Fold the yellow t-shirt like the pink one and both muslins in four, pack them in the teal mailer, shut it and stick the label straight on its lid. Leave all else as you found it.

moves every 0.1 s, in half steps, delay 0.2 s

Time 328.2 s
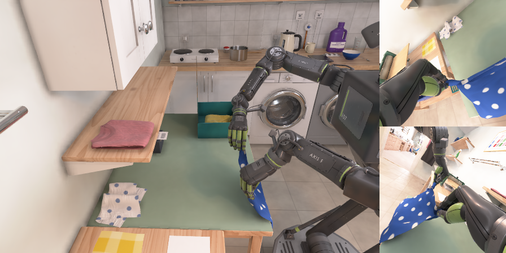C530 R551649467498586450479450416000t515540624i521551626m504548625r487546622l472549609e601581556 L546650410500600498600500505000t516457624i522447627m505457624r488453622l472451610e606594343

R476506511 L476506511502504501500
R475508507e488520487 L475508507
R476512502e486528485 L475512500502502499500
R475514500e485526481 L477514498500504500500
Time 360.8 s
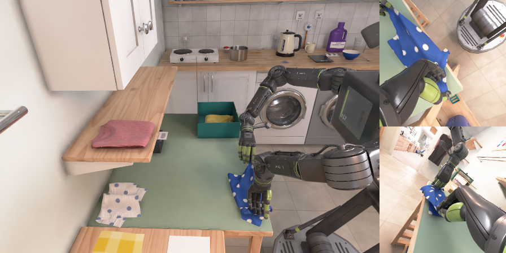C530 R568681484498586449486450415000t514546623i522550626m504542622r487547622l472549609e614608571 L564685415498582443497443418038t515480624i521427626m504427626r488426622l472425609e589591366

hold
L501480496509498502500
L502462491516494504500
L501464489518484505500
L504476493517478508500
L504484499515472510500
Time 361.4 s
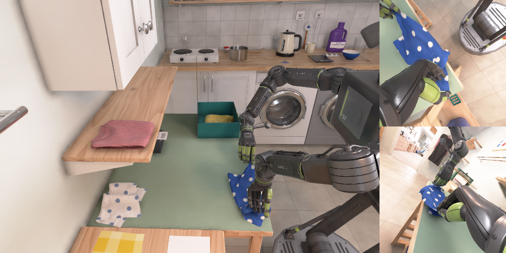C530 R568681484498586449486449415000t514546623i522550626m504542622r487547622l472549609e614608571 L564681415498585447499447415038t515480624i521427626m504427626r488426622l472425609e592590361

L505488503513470511500
L505488503513468511500
L504488501514468513500
L504490501514468513500
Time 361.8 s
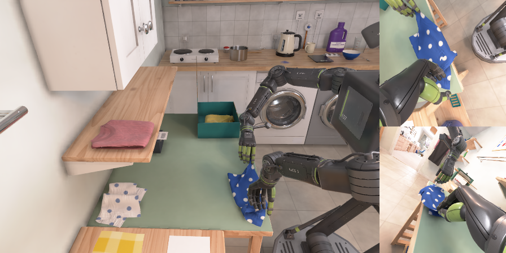C530 R568681484498586449486450415000t514546623i522550626m504542622r487547622l472549609e614608571 L565678415501591458520458411038t515480624i521427626m504427626r488426622l472425609e597589354

L506490500513468511500
L506490500513468511500e519502478
L506490500514468513500
L507492502514468513500
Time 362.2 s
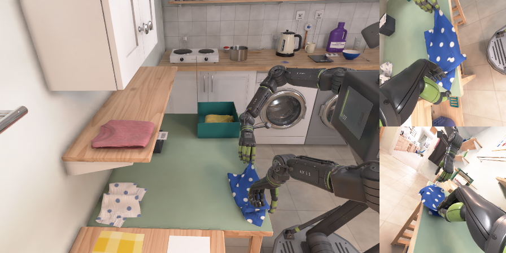C530 R568681484498586449486450415000t514546623i522550626m504542622r487547622l472549609e614608571 L566676415502595468544470415038t515480624i521427626m504427626r488426622l472425609e602590348

L507494502513468511500
L507494504511468509500
L507496504510466506500
L505498505509466504500
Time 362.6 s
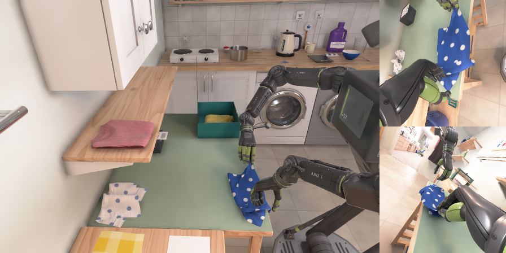C530 R568681484498586449486450415000t514546623i522550626m504542622r487547622l472549609e613608570 L566674416500598478565484426038t515480624i521427626m504427626r488426622l472425609e607593343

L505500505509464504500
L508500506509464504500
L508500506507466504500e493516506
L508500506507466504500e489512511
